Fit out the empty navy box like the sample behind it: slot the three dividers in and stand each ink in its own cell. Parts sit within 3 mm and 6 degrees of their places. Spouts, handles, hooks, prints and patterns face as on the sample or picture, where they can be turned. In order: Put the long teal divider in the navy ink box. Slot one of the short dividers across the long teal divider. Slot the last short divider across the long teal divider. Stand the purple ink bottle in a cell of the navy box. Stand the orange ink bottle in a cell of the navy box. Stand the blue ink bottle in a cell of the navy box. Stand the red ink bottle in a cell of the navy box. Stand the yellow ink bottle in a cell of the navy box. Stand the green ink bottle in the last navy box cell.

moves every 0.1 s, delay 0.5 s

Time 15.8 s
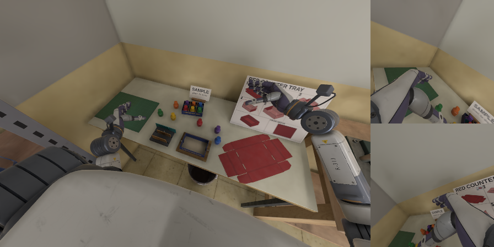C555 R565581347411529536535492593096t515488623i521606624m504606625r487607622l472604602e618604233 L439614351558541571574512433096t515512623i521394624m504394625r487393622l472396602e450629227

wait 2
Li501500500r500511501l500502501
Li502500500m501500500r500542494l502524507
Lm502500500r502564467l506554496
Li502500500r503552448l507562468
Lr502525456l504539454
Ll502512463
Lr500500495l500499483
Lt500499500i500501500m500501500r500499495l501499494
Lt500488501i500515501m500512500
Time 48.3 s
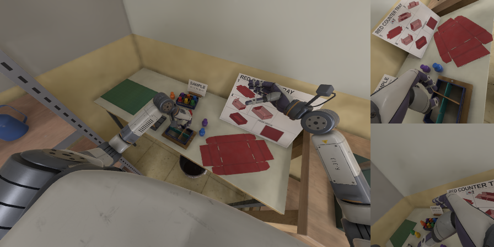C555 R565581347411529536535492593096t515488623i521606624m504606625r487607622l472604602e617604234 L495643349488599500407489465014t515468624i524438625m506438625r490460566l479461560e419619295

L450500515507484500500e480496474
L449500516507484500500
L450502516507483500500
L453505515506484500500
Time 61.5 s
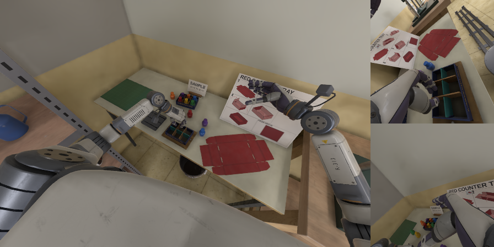C555 R565581347411529536536492593096t515488623i521606624m504606625r487607622l472604602e618604233 L489650356500600510402498518015t515468624i523438625m507438625r490460566l479461559e410610301

L499504501501504499500
L500511500
L500516500500501500500
L500516500
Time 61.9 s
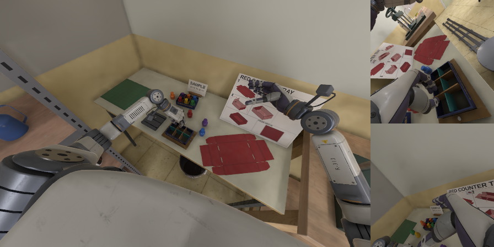C555 R565581347411529536536492593096t515488623i521606624m504606625r487607622l472604602e618604233 L489650357508599514408502539015t515468624i523438625m507438625r490460566l479461559e411609303

L500511500
hold
hold
hold
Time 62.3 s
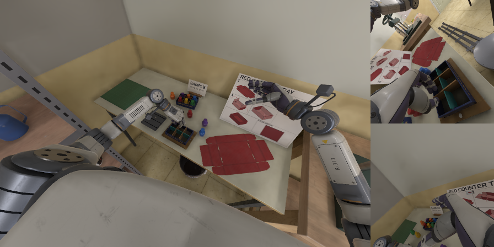C555 R565581347411529536536492593096t515488623i521606624m504606625r487607622l472604602e618604233 L488652358510598515411502545015t515468624i523438625m507438625r490460566l479461559e411609304

hold
hold
Lt500495500i500505500m500505500
hold
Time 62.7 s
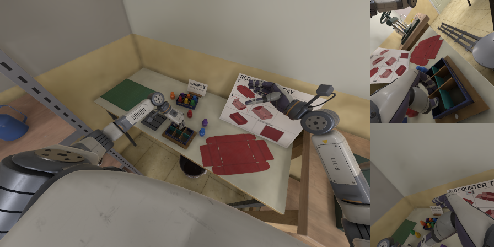C555 R565581347411529536536492593096t515488623i521606624m504606625r487607622l472604602e618604233 L489656358510598514411502545015t515468624i523438625m507438625r490460566l479461559e412610303

Lt500495500i500505500m500505500
Lt500496500i500505500m500505500
Lt500496500i500505500m500505500
Lt500496500i500505500m500505500
Lt500498500i500501500m500501500
Lt500494498i499503499m499502499
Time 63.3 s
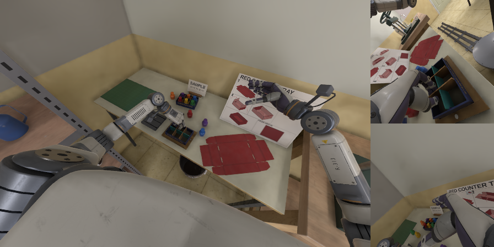C555 R565581347411529536535492593096t515488623i521606624m504606625r487607622l472604602e618604233 L489656358510598514411502545007t515464624i524442625m507442625r490460566l479461559e412610303

Lt501488495i499505497m499504497r500500497l500499498
Lt501485494i498507497m499507496l501500497
L500501500500501500500r500500497l501500497
L501501499500503500500i498508497m500507497r500500497l501499497
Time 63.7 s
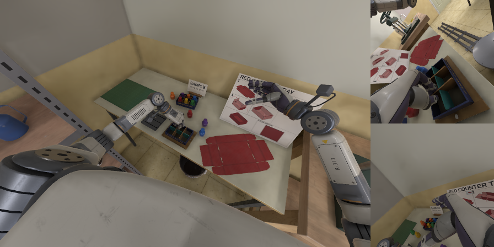C555 R565581347411529536536492593096t515488623i521606624m504606625r487607622l472604602e618604233 L489656358510598514411502545001t515462625i524446626m507447626r490460566l479461559e412610303

L502501498500506499500r500500497l501500498
L502502498500507500500l500500498
L502502499500507500500r500499497l500500498
hold
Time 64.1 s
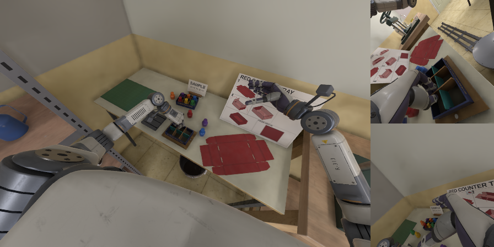C555 R565581347411529536536492593096t515488623i521606624m504606625r487607622l472604602e618604233 L489656358510598514411502545000t515460624i524446625m506447625r490460563l479461557e412610303

hold
Lt502486495i499506498r500499498l500499498
hold
hold
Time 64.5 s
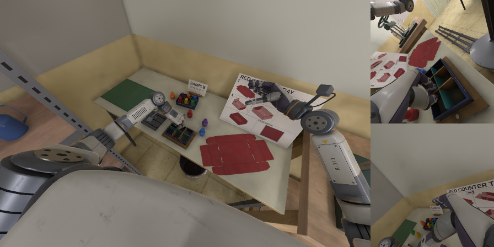C555 R565581347411529536536492593096t515488623i521606624m504606625r487607622l472604602e618604233 L489657357511598514414502552000t515460624i524447625m507447625r490460560l479461554e413610304

Lt501493498i499503499m499503499
L500502499t499500500i499500500m500501500r500500501l500501501
Lt500502500i500498500m500498500
Lt500504500i500496500m500496500
L500501500t500510500i501488500m500487500r500500502l501500502
L500497501t501516500i500486500m500485500
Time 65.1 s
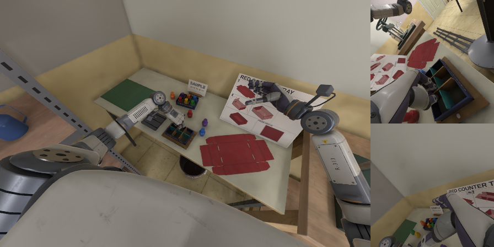C555 R565581347411529536536492593096t515488623i521606624m504606625r487607622l472604602e618604233 L489657357511598514416502554000t515460624i524447625m507447625r490458557l478459552e414609305

L500490500t500510500m500489500r500503504l500500504
L500483501500499500500r500503504
L501478500501494500500
L504475500501488500500r500500502l500500502
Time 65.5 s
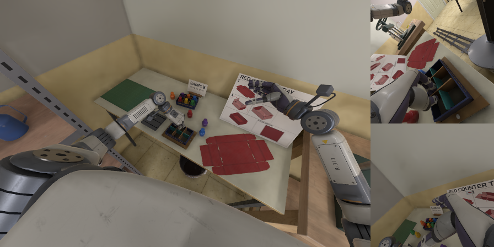C555 R565581347411529536536492593096t515488623i521606624m504606625r487607622l472604602e618604233 L489657357511598513416502554005t515464624i524445625m506444625r490458558l478460553e414610305

L509475501501483500500
L515477503502481500500r500499501l500500502
L521483505502480501500r500499501
L525489505502480501500r500499501l501500501
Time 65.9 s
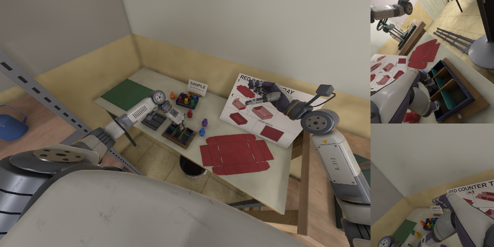C555 R565581347411529536535492593096t515488623i521606624m504606625r487607622l472604602e618604233 L489654357511598513416502554029t515476624i524432625m507431625r491461562l478460556e413609305

L527494506502480501500r500499502e518511499
L528497506502480500500
L528499506502480500500
L528500506502480500500
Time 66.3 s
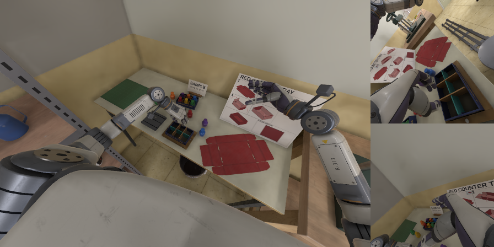C555 R565581347411529536535492593096t515488623i521606624m504606625r487607622l472604602e618604233 L492645358508598517407501537029t515476624i524432625m506431625r491461564l478460558e411608305

L528500506502480500500
L529500506502480501500
L529500506502480501500
L529500506502480501500
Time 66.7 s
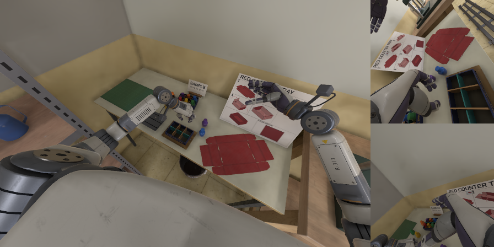C555 R565581347411529536535492593096t515488623i521606624m504606625r487607622l472604602e618604233 L502642360502598521401500511029t515476624i524432625m506431625r491460566l479460559e417612304

L528500506502480500500
L528501507502480500500
L527503507502480500500
L526505506502481501500
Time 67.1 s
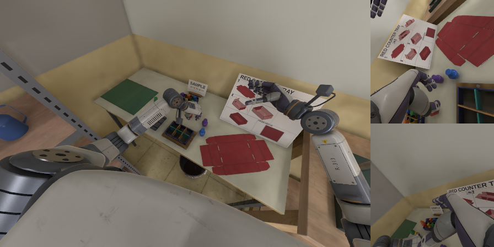C555 R565581347411529536536492593096t515488623i521606624m504606625r487607622l472604602e618604233 L512642363496597522401499485029t515476624i524432625m506431625r491460566l479460559e427616304

L522507505502484501500e526501500
L516509503502487501500e515497504
L508509502502490500500e505496506
L504507501501493500500e501497505
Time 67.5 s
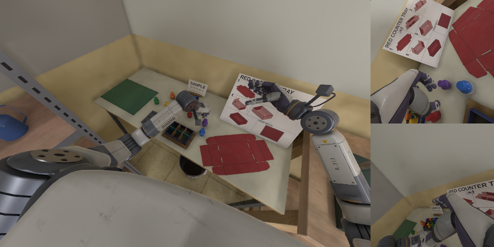C555 R565581347411529536536492593096t515488623i521606624m504606625r487607622l472604602e618604233 L524642365488597522410499456029t515476624i524432625m506431625r491460566l479460559e443620304

hold
hold
hold
L500500500
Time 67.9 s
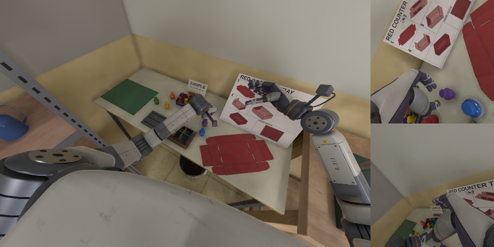C555 R565581347411529536536492593096t515488623i521606624m504606625r487607622l472604602e617604233 L531645367483596521420499440029t515476624i524432625m506431625r491460566l479460559e450620304

hold
hold
L500505500
L500510500
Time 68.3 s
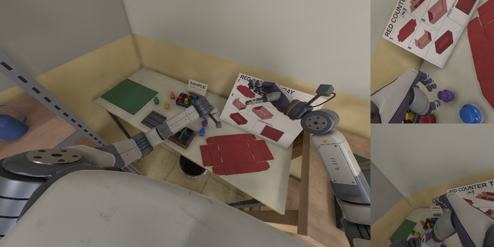C555 R565581347411529536536492593096t515488623i521606624m504606625r487607622l472604602e618604233 L532646367482596521424500435029t515476624i524432625m506431625r491460566l479460559e451619305

L500515500
L500516500
L500514500
L500510500
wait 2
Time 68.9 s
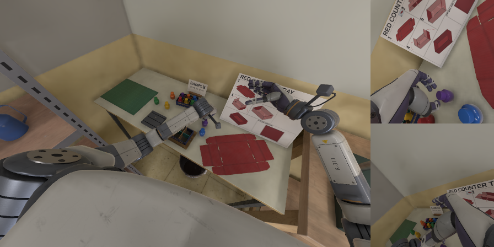C555 R565581347411529536536492593096t515488623i521606624m504606625r487607622l472604602e618604233 L532648367482596521424500435029t515476624i524432625m506431625r491460566l479460559e451619305

hold
Lt500495500i500505500m500505500
hold
Lt500495500i500505500m500506500
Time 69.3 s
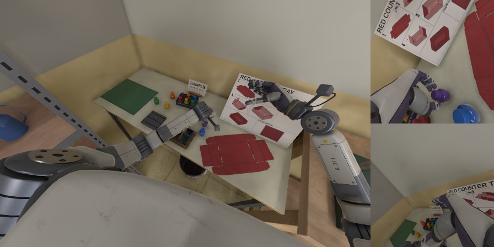C555 R565581347411529536536492593096t515488623i521606624m504606625r487607622l472604602e618604233 L532653367482596521424500435029t515476624i524432625m506431625r491460566l479460559e451620303

Lt500495500i500505500m500506500
Lt500498500i500505500m500506500
Li500501499m500501499
L500501500t501492498i499502499m500503498r499500499
Lt501486496i499503498m499504497r500500497l500500497
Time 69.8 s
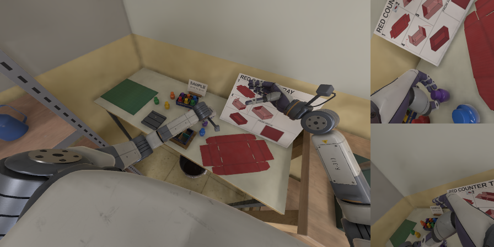C555 R565581347411529536536492593096t515488623i521606624m504606625r487607622l472604602e618604233 L532653367482596521424500435022t515472624i524435625m506435626r491460566l479460559e451620303

L500499500t502484495i499506498m499507497
L500493499t501486496r500500497
L500485500t501486496i499508498m500508497r500500497l501500498
L499471500l501499498
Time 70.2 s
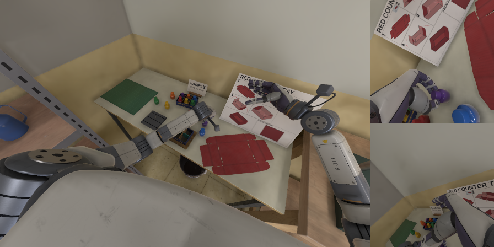C555 R565581347411529536536492593096t515488623i521606624m504606625r487607622l472604602e618604233 L532653367482596521424500435019t515472625i524439626m507438626r491460566l479460559e451620303

L495460499r500500497l501499498
L481459497500500499500r500500497l500500498
L464468495
L450483493r500499497l500500498
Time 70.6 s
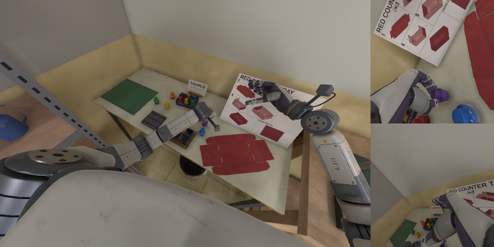C555 R565581347411529536536492593096t515488623i521606624m504606625r487607622l472604602e618604233 L532653367482596521424500435016t515469624i524438625m506438625r490460563l479460556e451620303

L445493492
L444499491499500500500
L445500491r499499499l500499499
L447500492
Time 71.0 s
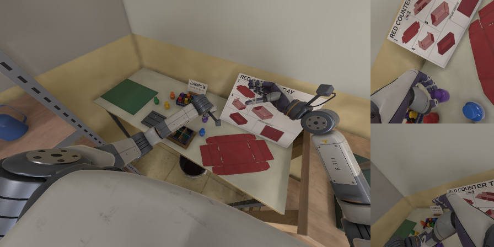C555 R565581347411529536535492593096t515488623i521606624m504606625r487607622l472604602e617604233 L530640367482596521424500435016t515469624i524438625m506438625r491460560l479460554e449618306

L449501492
L456503493r500498499
L465507494
L478509497500500499500
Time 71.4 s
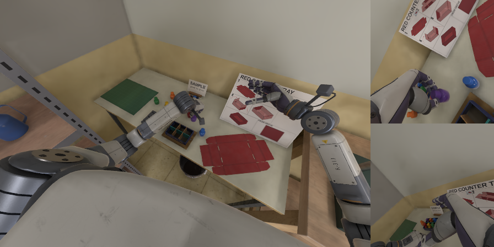C555 R565581347411529536535492593096t515488623i521606624m504606625r487607622l472604602e618604233 L510636364483596521424501435016t515469624i524438625m506438625r491459557l479460552e432618303

L488509499
L495506500499500500500
hold
hold
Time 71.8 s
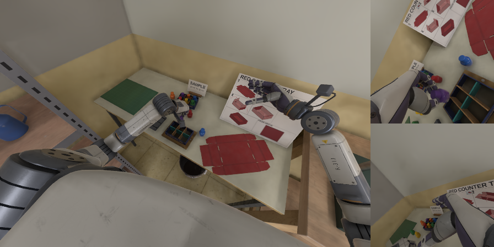C555 R565581347411529536535492593096t515488623i521606624m504606625r487607622l472604602e618604233 L491636361483596521424501435016t515469624i524438625m506438625r490458556l478459551e413616296

hold
hold
L500506499501500500500
L500513499
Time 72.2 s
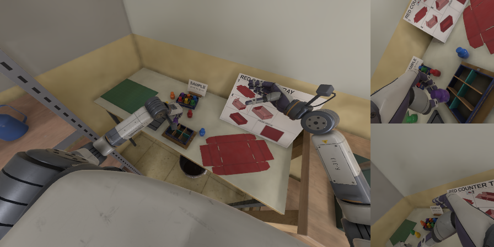C555 R565581347411529536536492593096t515488623i521606624m504606625r487607622l472604602e618604233 L484639360484597521424501435016t515469624i524438625m506438625r490457556l478459551e407614292

L500520499501499500500
L500521500
L500521500
L500520500
L500516500
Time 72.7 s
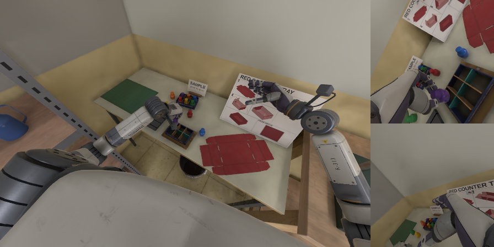C555 R565581347411529536536492593096t515488623i521606624m504606625r487607622l472604602e618604233 L484640360483597520424501435016t515469624i524438625m506438625r490457556l478459551e407614291

L500511500
L500505500
hold
hold
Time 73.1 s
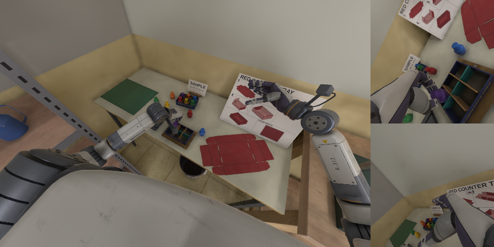C555 R565581347411529536536492593096t515488623i521606624m504606625r487607622l472604602e618604233 L484648360483596521424501435016t515469624i524438625m506438625r490457556l478459551e407616288

L500501500t500489497i499505499m500506498
Lt500496499i500502499m500502499
Lt500501500i500499500m500499500
Lt500503500i500497500m500497500
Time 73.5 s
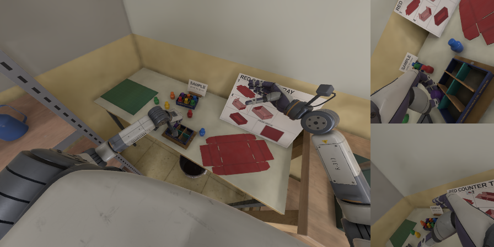C555 R565581347411529536536492593096t515488623i521606624m504606625r487607622l472604602e618604233 L484653360483596521424501435016t515469624i524438625m506438625r490457556l478459551e407617287

Lt500504500i500496500m500496500
L500498500
L500491500
L499483502t501503500
L498474513t501501500r500501502l500501502
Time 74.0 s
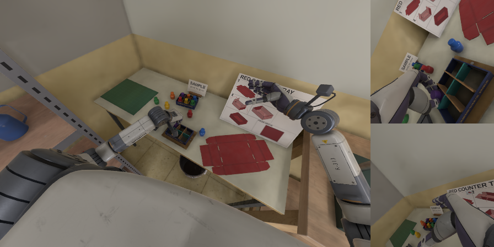C555 R565581347411529536536492593096t515488623i521606624m504606625r487607622l472604602e618604233 L484653360483596521424501435019t515471624i524437625m506437626r490457556l478459551e408617287

L496471528t500499500r500503503l501503503
L495478544500499500500t500499500i499499500r500501505l500502505
L494490554500498501500r500501503l500501503
L493498559r500499505l500500502
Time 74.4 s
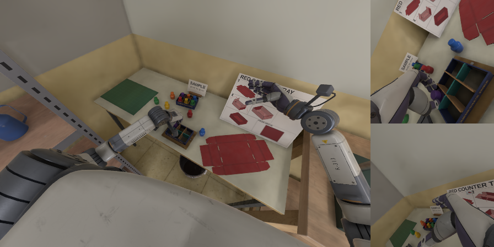C555 R565581347411529536536492593096t515488623i521606624m504606625r487607622l472604602e618604233 L484652360483596521424501435025t514474624i524434625m506433626r490457556l478459551e407617287

L493499561501499501500r500501505l501500502
L493499560501499501500
L493499560501498501500
L493500560r500500501l500500502
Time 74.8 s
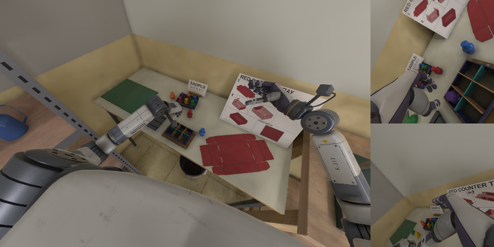C555 R565581347411529536536492593096t515488623i521606624m504606625r487607622l472604602e618604234 L483642369483596521425501434025t515474624i524434625m506433626r490459559l479461554e409614295

L493500561502498500500
L493501560
L493501558502498501500l500500501
L494504550
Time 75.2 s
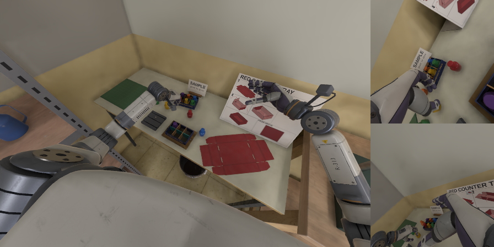C555 R565581347411529536536492593096t515488623i521606624m504606625r487607622l472604602e618604233 L480642394481596521426500433026t515474624i523433625m506433626r490460565l479461557e419608310

L496508540
L498512525
L499512513
L499508504
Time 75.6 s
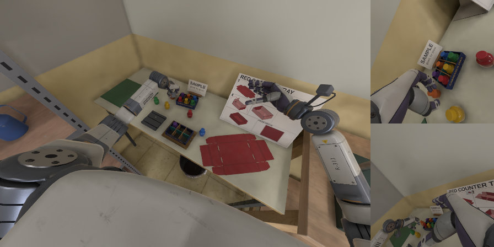C555 R565581347411529536536492593096t515488623i521606624m504606625r487607622l472604602e618604233 L477642414480596521427500431026t515474624i523433625m506433626r490460566l479461559e427603319

hold
L500501500
L500501500
hold
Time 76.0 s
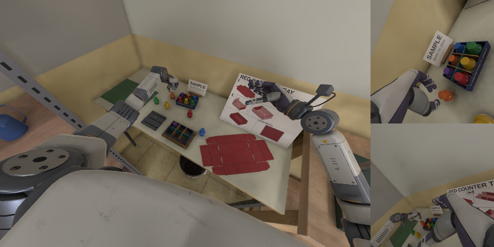C555 R565581347411529536536492593096t515488623i521606624m504606625r487607622l472604602e617604233 L475644430480596521428500430026t515474624i523433625m506433626r490460566l479461560e439594328

hold
L500505501500499500500t500501500i500498500m500498500
L500510501
L500515501
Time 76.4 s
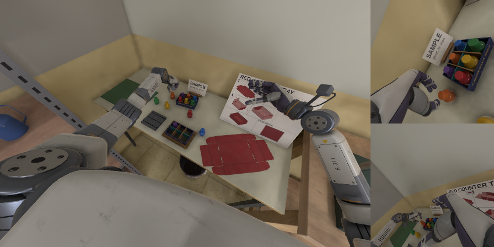C555 R565581347411529536536492593096t515488623i521606624m504606625r487607622l472604602e618604233 L475646431479595522428500430026t515474624i523433625m506433626r490460566l479461560e441593328

L500517500t500501500
L501515500
L500510500
L500505500
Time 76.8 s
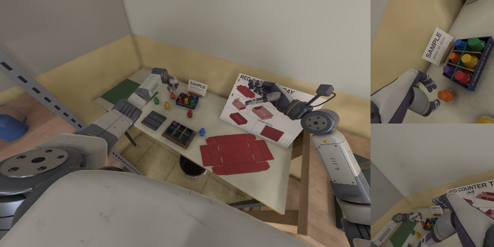C555 R565581347411529536536492593096t515488623i521606624m504606625r487607622l472604602e618604233 L475647432479595522429501430027t515474624i523432625m507432626r490460566l479461560e441593329

hold
hold
hold
Lt500495500i500504500m500506500
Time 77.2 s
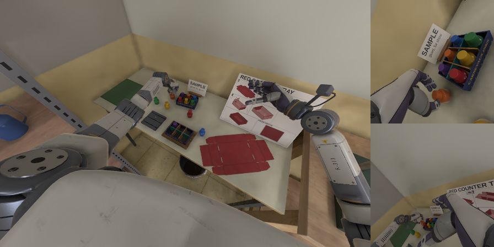C555 R565581347411529536536492593096t515488623i521606624m504606625r487607622l472604602e618604233 L475653431479595522429500430029t515475624i523431625m507431626r490460566l479461560e444594329

hold
Li500504500m500506500
Lt500496500i500505500m500506500
Lt500501500m500501499
Li500505500
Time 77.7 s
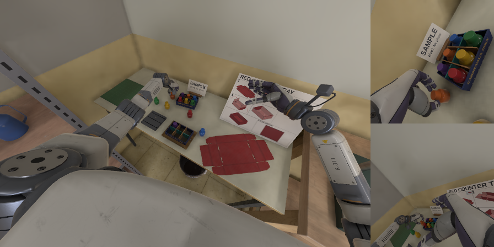C555 R565581347411529536536492593096t515488623i521606624m504606625r487607622l472604602e618604233 L475654432479595522429500430029t515475624i523431625m507431626r490460566l479461560e444594329

Lt500496499i500501500m500503499
Lt501489497i500502499m499506498r500500498l500499498
Lt501487497m499507498r500500497l501500497
Li499503499l501499497
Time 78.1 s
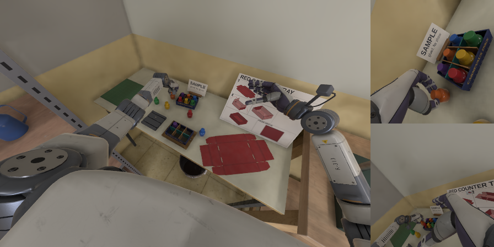C555 R565581347411529536536492593096t515488623i521606624m504606625r487607622l472604602e618604233 L475654432479595522429501430019t515471625i523436625m507438626r490460566l479461560e444594329

L500499500i499504499m500506498r500500497l501499497
L500492500t501490498r500500497
L500482499l500500498
L501466496r500500497l500500498
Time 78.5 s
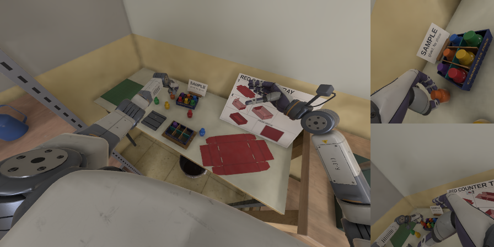C555 R565581347411529536536492593096t515488623i521606624m504606625r487607622l472604602e618604233 L475654432479595522429500430018t515471624i524438625m506439625r490459565l478461559e444594329

L502456490500501500500
L506459474t500489497i499505498m500507497r500499497l500499498
L510472457t500487496i499506498m500508497l500499498
L513488444499501500500t500486496r499499498
